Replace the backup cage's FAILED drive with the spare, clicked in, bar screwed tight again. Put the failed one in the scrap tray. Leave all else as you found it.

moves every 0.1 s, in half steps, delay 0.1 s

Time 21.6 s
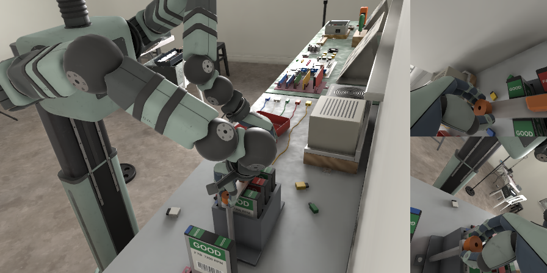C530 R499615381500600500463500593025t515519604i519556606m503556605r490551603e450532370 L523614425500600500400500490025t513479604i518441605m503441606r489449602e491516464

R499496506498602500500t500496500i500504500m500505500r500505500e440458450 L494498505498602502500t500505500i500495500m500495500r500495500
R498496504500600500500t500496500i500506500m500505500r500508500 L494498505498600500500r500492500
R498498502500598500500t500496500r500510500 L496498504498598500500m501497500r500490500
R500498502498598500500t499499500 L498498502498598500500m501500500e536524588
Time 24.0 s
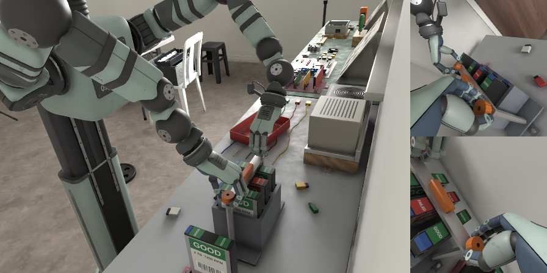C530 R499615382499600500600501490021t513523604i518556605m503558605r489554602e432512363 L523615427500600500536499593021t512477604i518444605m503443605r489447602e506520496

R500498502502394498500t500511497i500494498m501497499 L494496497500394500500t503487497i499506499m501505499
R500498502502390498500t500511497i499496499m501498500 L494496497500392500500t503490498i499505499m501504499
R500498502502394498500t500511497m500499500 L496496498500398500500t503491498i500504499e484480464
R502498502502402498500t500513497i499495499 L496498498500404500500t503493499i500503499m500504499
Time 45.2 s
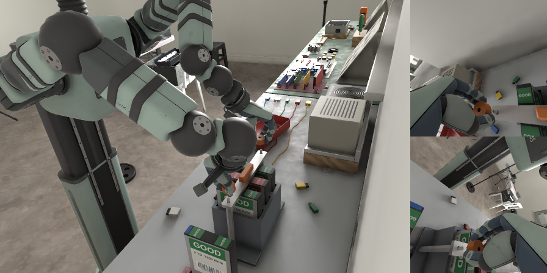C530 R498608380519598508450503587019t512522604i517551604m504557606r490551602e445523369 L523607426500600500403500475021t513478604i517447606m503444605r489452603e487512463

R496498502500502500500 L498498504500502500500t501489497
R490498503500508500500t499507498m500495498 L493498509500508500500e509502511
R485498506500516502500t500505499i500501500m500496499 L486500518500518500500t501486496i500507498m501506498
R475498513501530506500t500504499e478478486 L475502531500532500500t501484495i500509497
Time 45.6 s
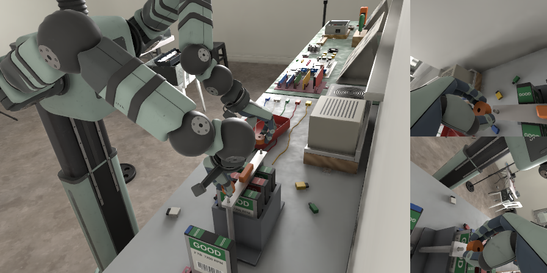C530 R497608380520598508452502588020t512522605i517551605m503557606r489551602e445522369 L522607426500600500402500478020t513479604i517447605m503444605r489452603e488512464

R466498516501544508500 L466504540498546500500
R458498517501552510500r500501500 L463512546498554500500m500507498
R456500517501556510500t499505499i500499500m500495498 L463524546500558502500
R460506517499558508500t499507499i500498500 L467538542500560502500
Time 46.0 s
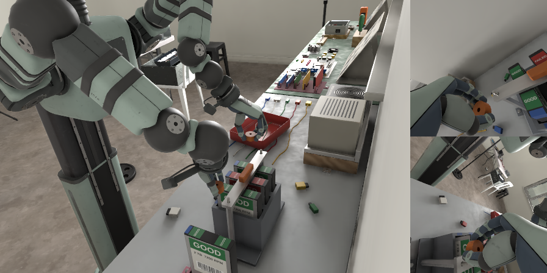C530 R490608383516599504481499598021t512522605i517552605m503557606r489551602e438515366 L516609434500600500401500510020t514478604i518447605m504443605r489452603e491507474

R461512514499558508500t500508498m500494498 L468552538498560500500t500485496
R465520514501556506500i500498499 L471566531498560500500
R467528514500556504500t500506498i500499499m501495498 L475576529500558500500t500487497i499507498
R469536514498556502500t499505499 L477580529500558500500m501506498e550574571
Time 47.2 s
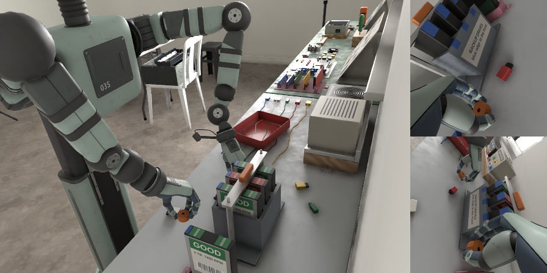C530 R469636389503599490593501537019t513522604i517551605m503557606r489551602e435526356 L504656449500600500454500589020t513478604i518447606m503444605r489452603e513546498

R483576506496540496500t499506499i500499500 L498514500t500487497i499507498
R490572503498524498500m500495499 Lt500488497m500506498
R496558500i500499500 Li499506498
R498540500m500495498 L498500500t500489497i500505498m500505498
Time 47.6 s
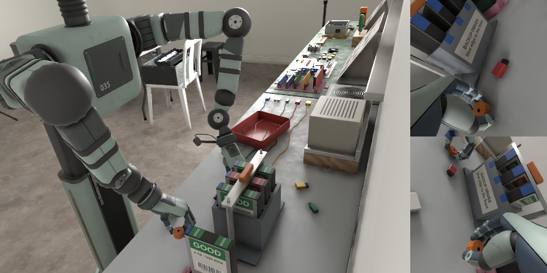C530 R467651390501599488599500512020t513522605i517552605m503557606r489551602e441543357 L504658449500600500454500589020t513478604i517447606m504444605r489452603e513548497

R498526500e498532498
R498518500t499505499i500501500m501496498 Li500505499
R498514500t499504499 Lt501487497i499506499m500506498
Lt501485496i499508498
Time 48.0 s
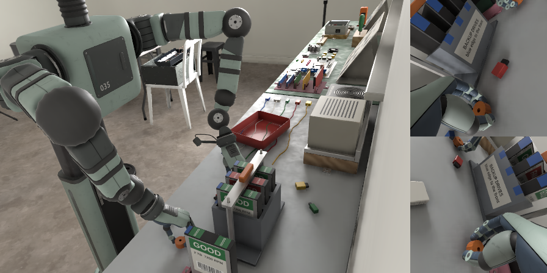C530 R466657390501599488599500513020t513522605i518552605m503557606r489551602e441549357 L504658449500600500454500589020t513478604i518447605m503444605r489452603e513548497

R498502500500500498500t500505499i500499500
Rt500508498i500498499m500495499 Lt500486496i500507498
R498500500t500509498i500497499 Lt500487497m501506498
Rt500510498 Lt500488497i500506498
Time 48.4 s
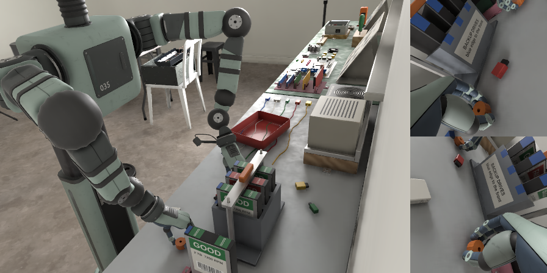C530 R466658390502599488599499513020t513522604i518552605m504557605r489551602e441549357 L504658448500600500454500589020t513478604i518447606m503444605r489452603e513548497

Rt500512497i500497499m500494498r500499500 Li499506498
Rt500506499i500498500m500497499 Lt500494499i499503499m500503499
R498498500500498500500t500499500i500501500m501500500r500499500 L498498500500498500500t500499500i500500501m499500500
Rm500501500r500501500 Lt500501500i500499500m500499500r500499500
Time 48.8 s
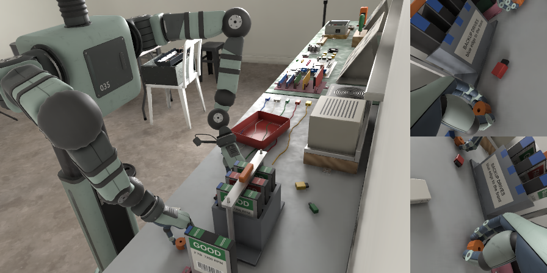C530 R466658390502599488599499513019t513522604i518551605m504557606r489551602e441549357 L504658448500600500454500589021t513479604i518447606m503444605r489452603e513548497

R500500500500500500500t500499500i500501500 L498498500500500500500m500499500
Rt500499500i500501500m500501500r500502500 Lt500501500i500499500m500499500r500498500
R498498502t500499500i500502500m500501500r500502500 L498498502i500499500m500499500r500498500
R496494500t500495500i500506500m500505500r500506500 L498494502t500505500i500494500m500495500r500494500
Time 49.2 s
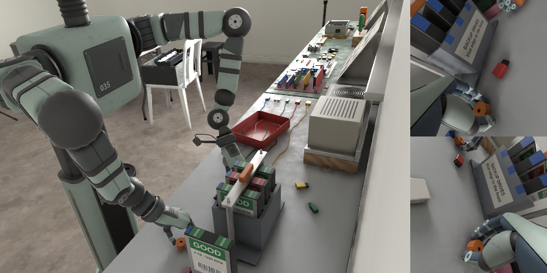C530 R467658390502599488599499513022t513520605i518553605m504558606r489553602e441549357 L504658448500600500453500589024t513480604i518445606m503442605r489450603e513548497

R498490500t500492500i500511501m500507500r500510500 L500490500t500507500i500489500m500492500r500489500
R498478500t500490500i500513501m500509499r501511500 L498478500500502500500t500510500i500488500m500490500r500483500
R498462500t500493500r500511500 L498460502t500506500m501494500
R498442498500498498500 L500438498500498498500i500496499
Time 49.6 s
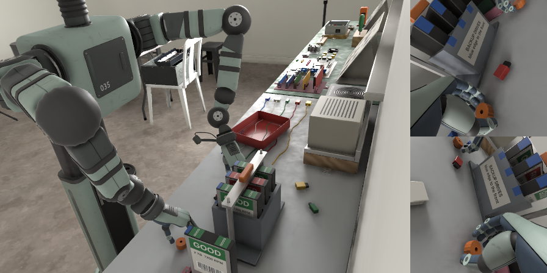C530 R467654390502599488599500513040t513513605i518564605m504566606r489563602e440544356 L504654448500600500454500589041t513488605i518434606m503433605r489437603e513543498

R499424494502492496500t500499500i500502500r500504500 L499416492495492494500
R501412488503486492500i500501500 L498404486491488493500t500493500i500506500m500504500r500505499
R500406484503480488500i500501500 L500400480489484491500i500505500m500505500e479424510
R503406477500476486500 L501400476489482489500i500505500m500505500e474424501
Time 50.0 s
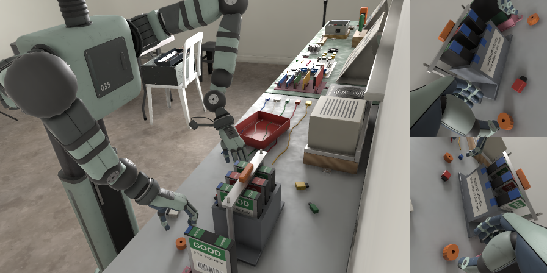C530 R467637388508599490598495521045t513510605i518567605m504568605r489568602e430527353 L504636446504600495448506585040t513487605i518435605m504434605r489434602e509527501

R507408471498474486500 L501400474487482489500t500496500i500504500m500505500r500504500
R510416461497470488500t500504500i500496500m500497500r500496500e419428497 L502406468489482491500t500491498i500506499m500503499
R516424448493466491500t500505500i500497500m500499500 L505414457491480495500t499500500i500501500m500501500r500501500
R521438433489464491500t501519497i500490499m500495500r500497500 L507430439496478500500t500496499i500503499m500502499r500501500
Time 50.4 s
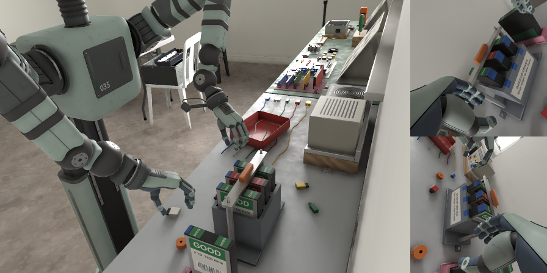C530 R470617381519598491590486542042t513512605i518566606m504567605r490567602e413511352 L505614439513598487438518576026t513479604i518441605m504439605r489439602e499507493

R523454423485464494500t500502500i500499500m500498500 L511452418501478506500t500503500i500499500m500501500
R525466421484466498500t500508498i500495499m500496499 L515474406507478511500t500502500
R526476427484468500500t499492501i500503500m499500500 L519494399512478515500
R522482445486474500500 L517506405512480515500t500501501
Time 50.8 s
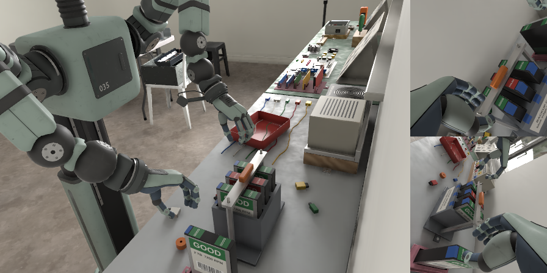C530 R475608363526595486575489566029t513521604i518561605m504564605r490565602e409506354 L508605420509599492425512565027t513481604i518441605m504440605r489440602e485501473

R512490466490484501500 L513512420512484513500
R504494485496492500500 L506520445509490509500
R500496498 L501532472505494506500
R498496502 L499536490
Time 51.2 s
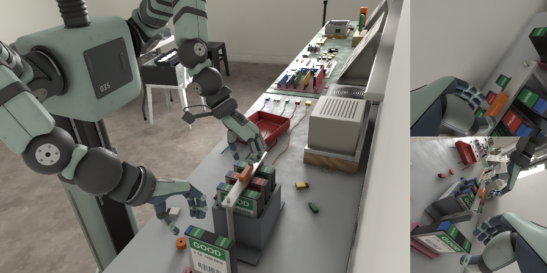C530 R478606356527595483567494574037t512515604i518564605m503564605r490565602e409506354 L511608405501600500418501558028t513481605i518440605m504440605r489440602e483507464

L500532500
L500522502
hold
hold
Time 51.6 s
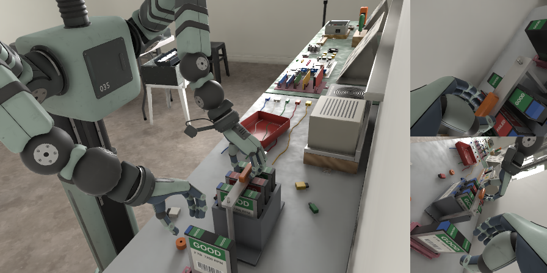C530 R478606356528595483567493574037t512514604i518564605m503564605r490565602e409506354 L511615403500600500418500557028t513481605i518440605m504440605r489440602e484512460

hold
L500500502t500497500m500501501r500501500
L502500502500498500500t500494500i500504501m500505501r500505500
Li500507500m500508500r500508500
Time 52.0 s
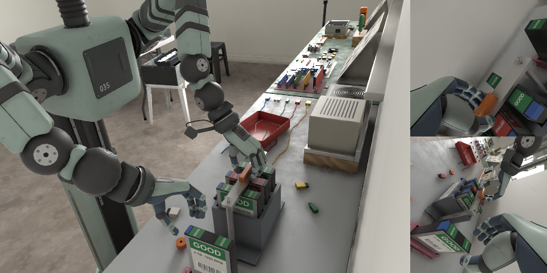C530 R478606356528595483567493574037t512514604i518564605m503564605r490565602e409506354 L511615403500600500417500556025t513479605i518441605m504441606r489441602e484513459

Lt500495499i500509500m500506499r500504500
Lt500495500i500505500m500506500r500505500
L498498502500498500500t500496499i500501500m500501500r500504500
Lt501483494i499508497m500505498r500506500
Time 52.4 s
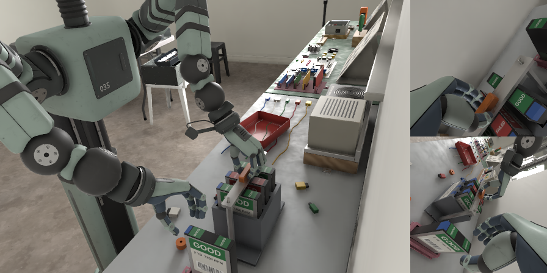C530 R478606356528595483567493574037t512514604i518564605m503564605r490565602e409506354 L511615403500600500417500556013t513474605i518448606m504448606r489448602e484513459

L500496502500502500500t504470485i499516493m500509495
L500486504t504468483i499519491m500510495
L500474504t504471485i499520491m500509496r501506498
R498498504 L500468502t503472486i499519492
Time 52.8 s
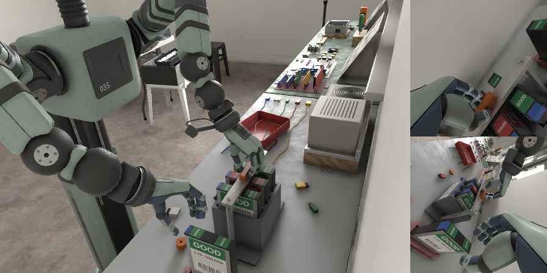C530 R478606356528595484567493574037t512514604i518564605m503564605r490565602e409506354 L511613403500600501417499556008t513470603i518448605m503449604r489451602e484511460

L500468502t503474487i499518493m501508497
L498480504t502476489i498514494m501506498
Lt501479491i500513495m501505498r500503499
Lt499482493i498511496m500504499r500502499
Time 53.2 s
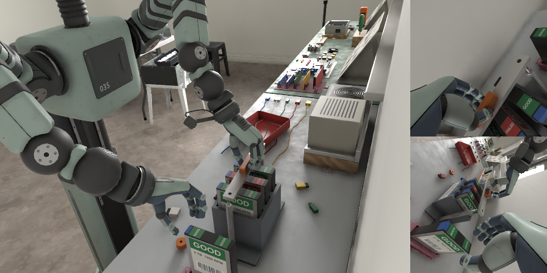C530 R478606356528595483567493574037t512514604i518564605m503564605r490565602e409506354 L511608403500600500417499556008t515470604i518448605m504450605r490452602e483508462

Lt499485494i499510496
Lt498486495i500510497m500503499
L498498502t499487496
L496492504t498488496i499509497m500502499r500502499
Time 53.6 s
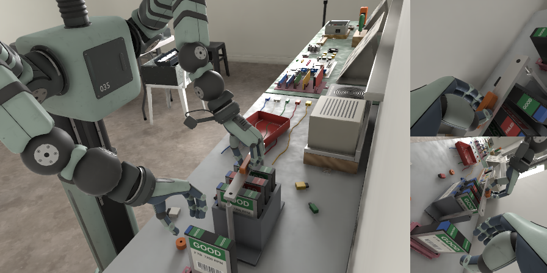C530 R478606356528595484567493574037t512514604i518564605m503564605r490565602e409506354 L511609403500600500417499556009t514471604i518448605m503450605r489452602e483508462

L497482508
L487478528498508498500t499488496i499507497r500501500
L472484557498518498500
L461494581498524498500t499487495i500508497e521472560
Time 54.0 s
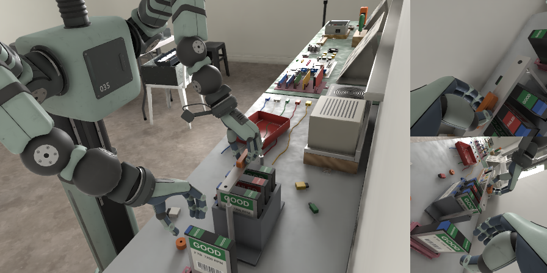C530 R478606356528595484567493574037t512514604i518564605m503564605r490565602e409506354 L508605409501600500421501562010t513472604i517449605m503450605r489451602e483503468

L456498594498526498500t500485494i500510497m500503499r501503499
R500498504498500500500 L455500598500528500500t500483493i500511496m501504498r501504498
L453502598502530502500t500481493i500512496
L454514592505528506500
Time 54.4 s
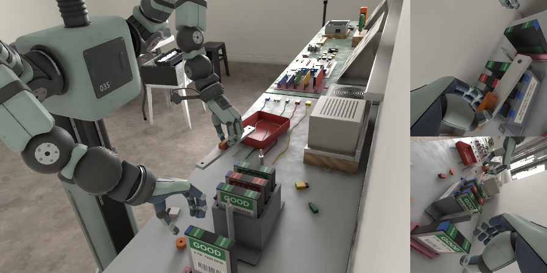C530 R478605356528595483567494574037t512514604i518564605m503564605r490565602e410506354 L498606429501600499436501577009t513471604i517449605m504450605r490452602e488498484

L457534585507524509500t500481492r500503499
L467558568507516507500
L477580547502508502500t500483493i499511496
L483596530496504496500
